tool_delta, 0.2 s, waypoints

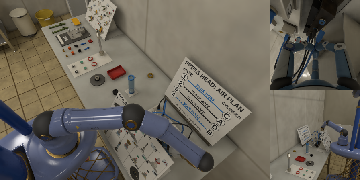R 147 866 311, -46 69 56, -83 -10 -55, 5, tips 0 -12 133, 9 6 133, -8 6 132. Base. Camera 982, 0 81 59, 100 0 0

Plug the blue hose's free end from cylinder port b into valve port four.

R500496506504503489495t500505497i493496495m506495496
